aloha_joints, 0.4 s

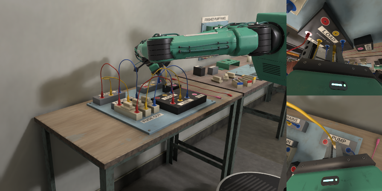R joints 85 -16 -101 51 -108 49 -142, 710 282 123, 45 36 -81, 62 -78 0, 11. L joints 80 66 -92 93 119 -85 -101, 519 358 122, -32 -47 -83, 82 -57 0, 11. Torso joints 609. Base. Camera -567 1284 558, 76 -55 -34, -58 -81 2
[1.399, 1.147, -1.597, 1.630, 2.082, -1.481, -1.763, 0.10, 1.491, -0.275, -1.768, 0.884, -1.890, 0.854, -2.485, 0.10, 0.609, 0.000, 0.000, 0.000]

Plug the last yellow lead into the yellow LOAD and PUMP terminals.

[1.391, 1.145, -1.598, 1.630, 2.074, -1.471, -1.766, 0.00, 1.475, -0.281, -1.777, 0.869, -1.894, 0.842, -2.488, 0.00, 0.609, 0.000, 0.000, 0.000]
